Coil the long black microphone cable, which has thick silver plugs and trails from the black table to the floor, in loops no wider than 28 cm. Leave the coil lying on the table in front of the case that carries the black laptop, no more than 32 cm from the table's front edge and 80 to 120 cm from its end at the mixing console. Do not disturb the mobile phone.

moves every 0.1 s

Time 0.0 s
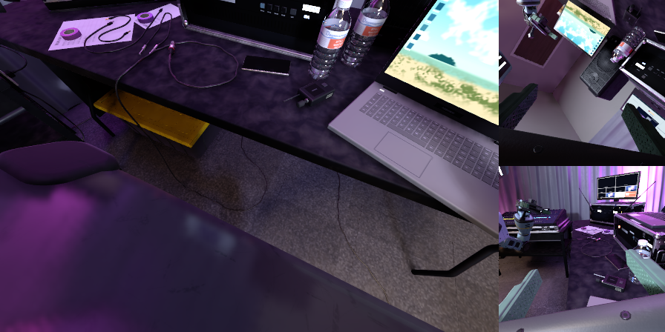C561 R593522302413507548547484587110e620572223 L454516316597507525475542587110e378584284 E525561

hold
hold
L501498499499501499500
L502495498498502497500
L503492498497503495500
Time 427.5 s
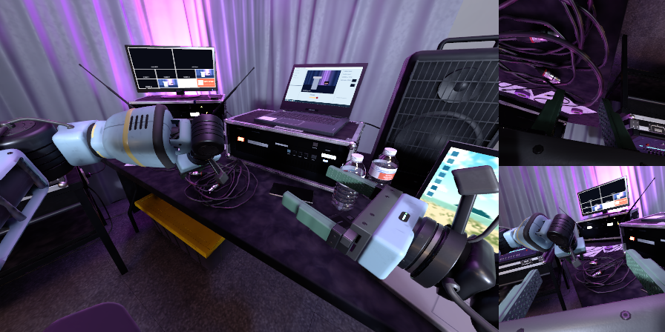C528 R526540314437493577578500563110e585602226 L454570375457575550425501434046e405531326 E534528

L489461519488510487521
L487464525488510485500
L485467528488510483525e490503495
L484467529488511483500e497499498
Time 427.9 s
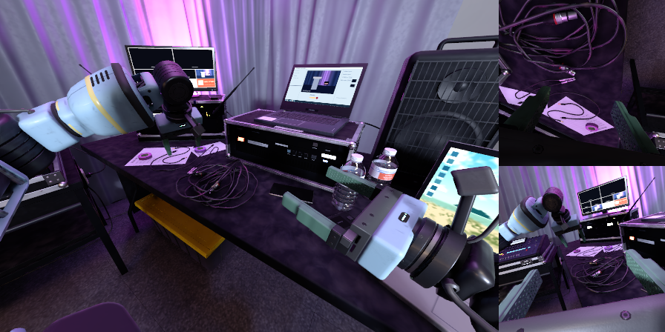C528 R526540314437493577578500563110e585602226 L448554386485591538417509446085e399529322 E534528

L484468528488511484525
L487470524489509485500
L488475521490508487500
L490479518492507490500
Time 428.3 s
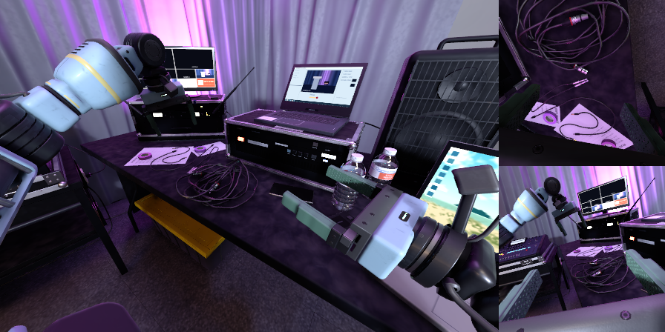C528 R526539314437493577578500563110e585602226 L442542396510597522413520455105e404525324 E534528

L494488510496503494500
hold
hold
hold
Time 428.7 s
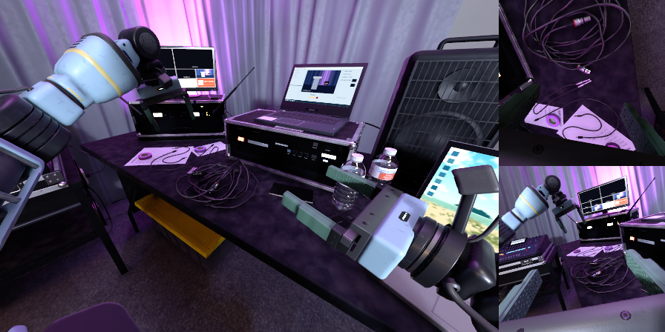C528 R526539314437493577578500563110e585602226 L441540398514597520413522456105e407523325 E534528

L505507503498485496500
L510513506496470491503
L512516507495464490500
L512516507495464490500e500506501
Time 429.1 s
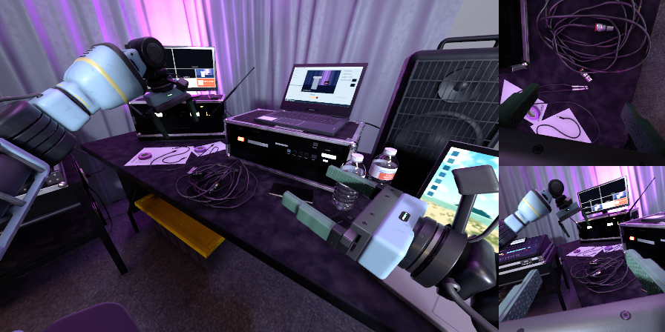C528 R526540314437493577578500563110e585602226 L445545400516596521442526423108e408525326 E534528

L513516507495464489500e499504500
L512516506495464489500
L511518507495464489500
L512519508494464489500
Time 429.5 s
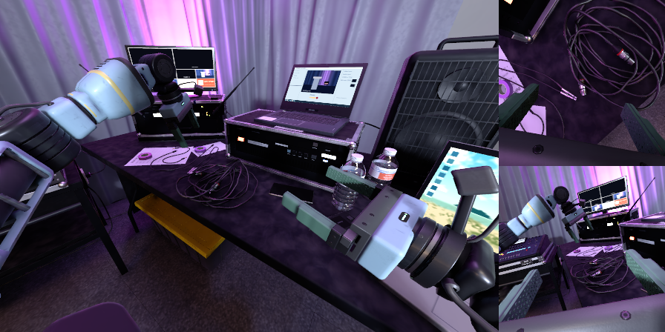C528 R526540314437493577578500563110e585602226 L451553403519595524496525403108e408528327 E534528

L512523509494464488500
L512528510494465488500
L511531511494465488500e501510502
L511531512494465487500e501509502
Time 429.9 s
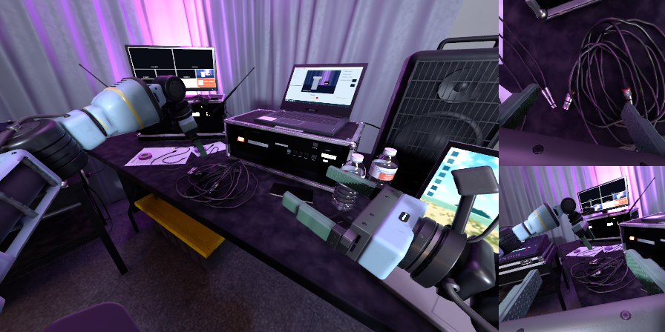C528 R526540314437493577578500563110e585602226 L456566408522594526551512415108e409533328 E534529

L511530511495467488500
L510531510495472490500
L508532507497483494500
L505532505499493497500
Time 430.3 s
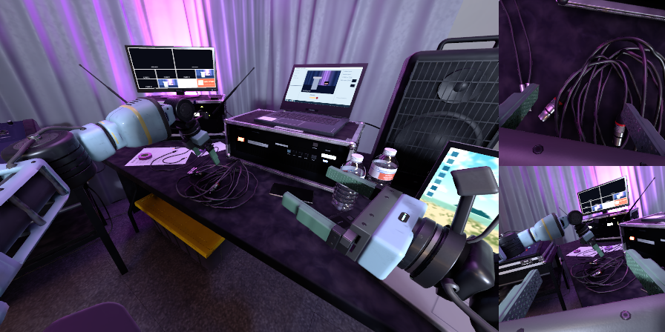C528 R526540314437493577578500563110e585602226 L460580412523593529577501437108e410538329 E534528

L503531504
L503531503
L504527503
L504522503e505505503
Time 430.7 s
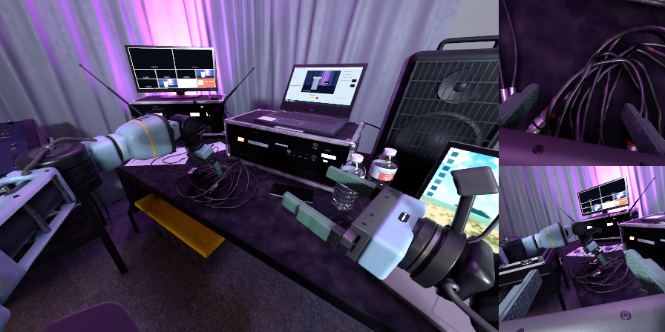C528 R526540314437493577578500563110e585602226 L461592414524593529578500437108e411543330 E534528

L503518503500500500500e504503501
L503515503
L502509502
hold
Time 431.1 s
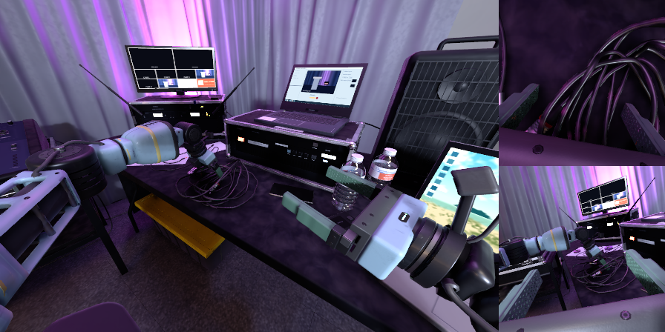C528 R526540314437493577578500563110e585602226 L462598415523593529578500437108e413545331 E534528

hold
hold
L500500500500500500460
L500500500500500500460
L500500500500500500460
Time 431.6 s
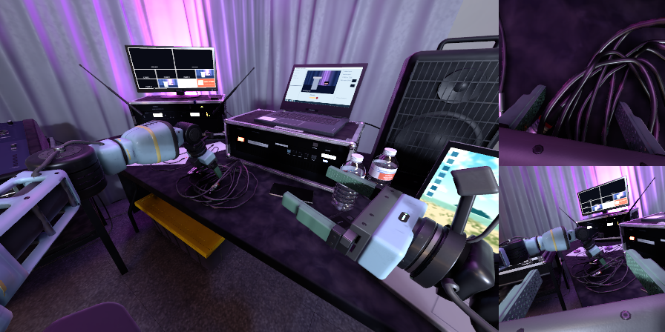C528 R526540314437493577578500563110e585602226 L462598415523593529578500437084e413545331 E534528

L499500500500500500460
L499500500500500500490
L500500500500500500490
L500500500500500500490
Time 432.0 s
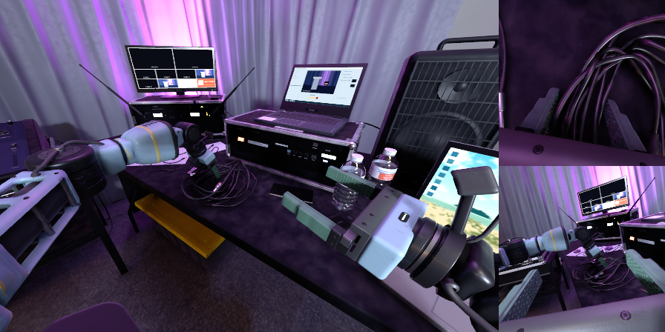C528 R526540314437493577578500563110e585602226 L462598415524593529578500437059e413545331 E534528

L500500500500500500490
L500500500500500500490
L500500501500500500490
L500500501500500500490
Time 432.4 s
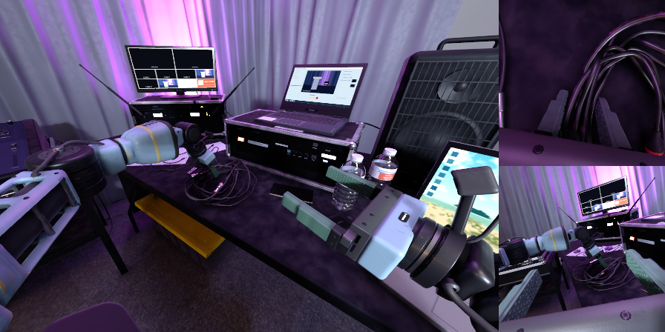C528 R526540314437493577578500563110e585602226 L462598415524593529578500437038e413545331 E534528

L500500500500499500490
L500500500500499500490
hold
L500500500500500500497
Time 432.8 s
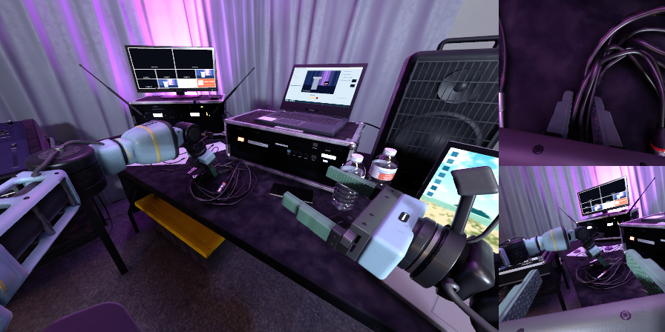C528 R526540314437493577578500563110e585602226 L462598415524593529578500437024e413545331 E534528

hold
hold
hold
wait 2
L500500500500500500511
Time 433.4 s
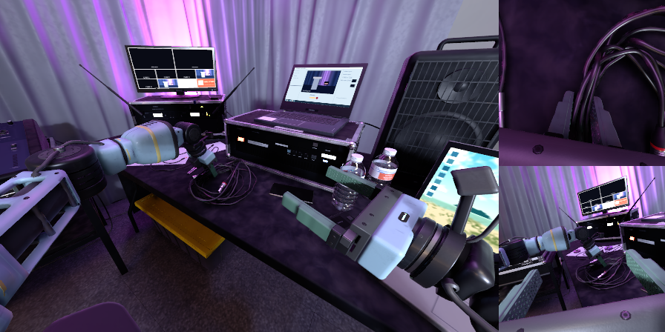C528 R526540314437493577578500563110e585602226 L462598415524593529578500437022e413545331 E534528

hold
hold
hold
hold
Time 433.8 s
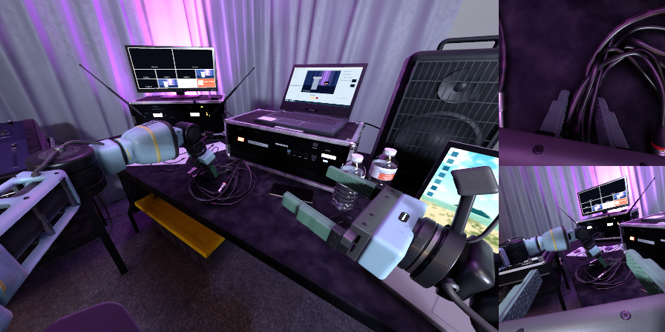C528 R526540314437493577578500563110e585602226 L462598415524593529578500437034e413545331 E534528

hold
hold
hold
hold
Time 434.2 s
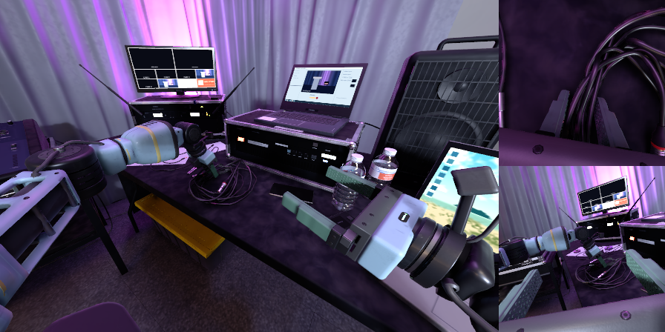C528 R526540314437493577578500563110e585602226 L462598415524593529578500437034e413545331 E534528

hold
hold
hold
hold
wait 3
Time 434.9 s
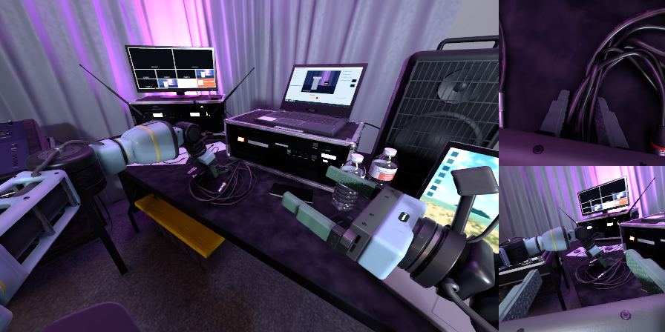C528 R526540314437493577578500563110e585602226 L462598415524593529578500437034e413545331 E534528

hold
hold
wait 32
L499496500500500500508
L497490498
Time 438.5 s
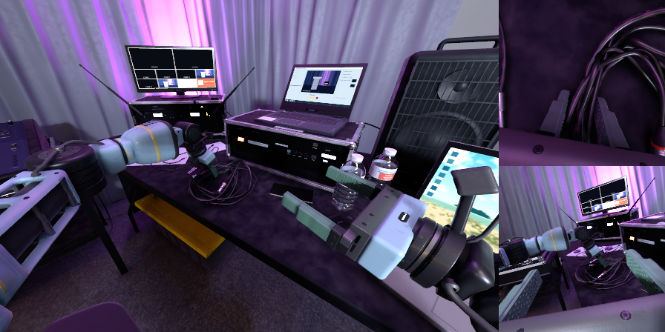C528 R526540314437493577578500563110e585602226 L462597414524593529578500437035e413545331 E534528

L496482496500500500510
L496474495
L496469495500501501503
L495467495501503501500
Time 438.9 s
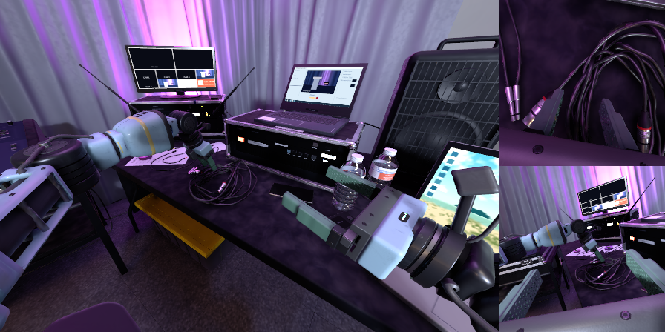C528 R526540314437493577578500563110e585602226 L460586413523593529578500437048e410541330 E534528

L492467494502510504514
Re500501500 L488467493504521508500e496485497
L487466493505530511514
L486465492506533513500
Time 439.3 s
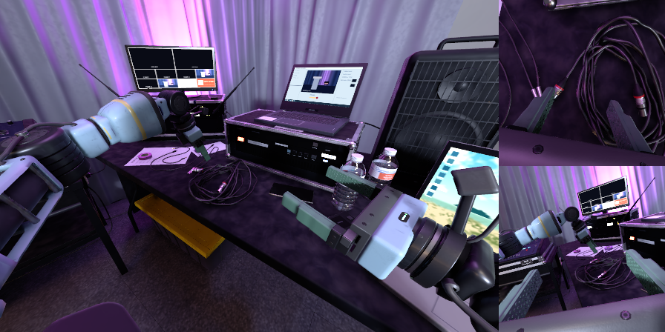C528 R526540314437493577578500563110e585602226 L456571410522594527555511417075e408535328 E534528

L487466492506534513514
L486467492506534513500
L487471493505535512506
L488476494505535511500e501487497
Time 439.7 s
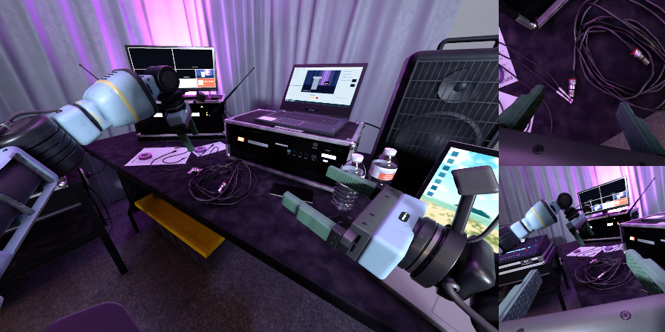C528 R526540314437493577578500563110e585602226 L450557406519595524503524403094e409530328 E534528

L489480495505535511505
L489480495505535511500
L490481495505535510505
L490481495505535510500
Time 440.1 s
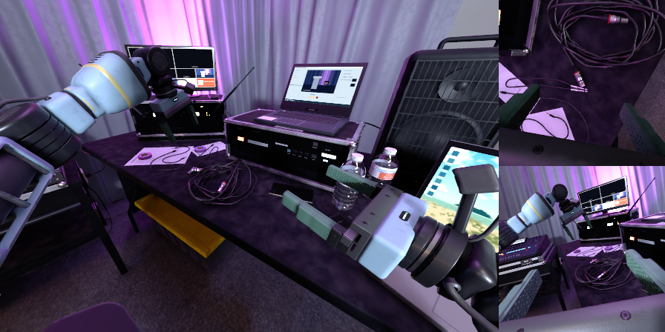C528 R526539314437493577578500563110e585602227 L445548404517596522450527418104e409526327 E534528

L490481495504535511506
L490481495504535511500
L492486497504527508500
L496493499502513503500
